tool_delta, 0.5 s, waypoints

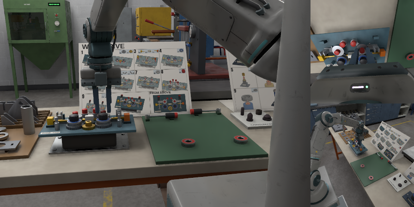R -155 256 879, 0 100 1, 99 0 14, 22. Base. Camera 358, 0 27 96, 100 1 0

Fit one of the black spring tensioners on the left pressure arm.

R508513467500500510500 B500500500
